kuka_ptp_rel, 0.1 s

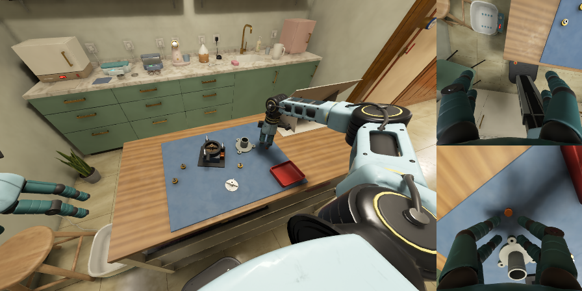R joints 91 72 -109 76 -85 72 45, 475 -499 53, 0 0 -100, -74 67 0, 25, tips 19 -21 131, 19 21 131, -19 21 131, -19 -21 131. L joints 130 63 -104 126 -63 98 -27, 352 212 296, 0 0 -100, 0 -100 0, 112, tips 19 66 131, 19 -66 131, -19 -66 131, -19 66 131. Torso joints 745. Base. Head -28 47. Camera 124 -39 585, 60 -33 -73, -47 -88 0

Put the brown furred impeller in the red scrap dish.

R: PTP_REL {A1 1.15, A2 -0.12, A3 0.86, A4 1.39, A5 0.01, A6 1.59, A7 1.51}
R: GRIP(25.3)
